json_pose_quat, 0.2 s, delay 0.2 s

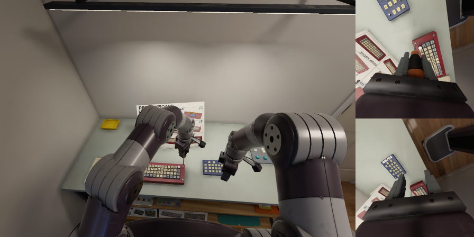R 357 -183 1111, -1 0 -100, -94 33 1, 50. L 490 0 1039, 0 0 -100, -82 57 0, 30. Base. Head 4 45. Camera 24 4 1769, 70 4 -71, 6 -100 0
{"right": {"position": [0.357, -0.183, 1.111], "rotation": [0.003, 0.579, -0.815, -0.003], "gripper": 0.050}, "left": {"position": [0.490, 0.000, 1.039], "rotation": [0.002, -0.464, 0.886, 0.000], "gripper": 0.030}, "base": [0.000, 0.000, 0.000], "head": [0.062, 0.793]}

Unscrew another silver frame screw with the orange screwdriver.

{"left": {"position": [0.489, 0.000, 1.039], "rotation": [0.001, -0.016, 1.000, 0.000], "gripper": 0.000}}
